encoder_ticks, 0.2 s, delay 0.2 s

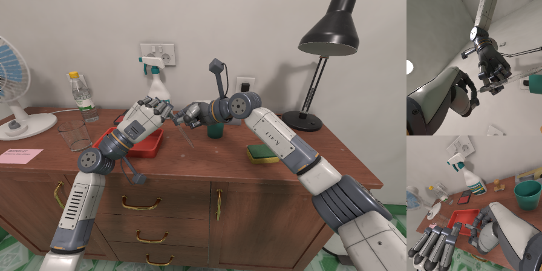R joints 75 13 -53 70 -103 53 -108, 571 123 150, -16 90 -40, 97 8 -23, 0, tips 17 35 106, 19 52 108, 6 45 65, -10 42 57, -22 41 52. L joints 28 22 -1 98 115 -37 -127, 574 135 194, 96 -28 10, 28 71 -64, 0, tips 17 -40 106, 19 -51 108, 7 -44 64, -10 -42 58, -22 -41 52. Torso joints 395. Camera 128 5 405, 82 5 -57, 6 -100 0
2901,2192,1445,2847,874,2654,816,0,17,35,106,19,52,108,6,45,65,-10,42,57,-22,41,52,2368,2297,2034,3166,3356,1632,607,0,17,-40,106,19,-51,108,7,-44,64,-10,-42,58,-22,-41,52,395

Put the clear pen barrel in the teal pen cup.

2901,2192,1445,2847,874,2654,816,0,17,36,106,20,47,105,6,45,65,-11,42,57,-21,41,52,2358,2286,2035,3166,3355,1630,594,0,18,-43,105,20,-47,105,7,-44,64,-10,-42,57,-21,-41,52,395
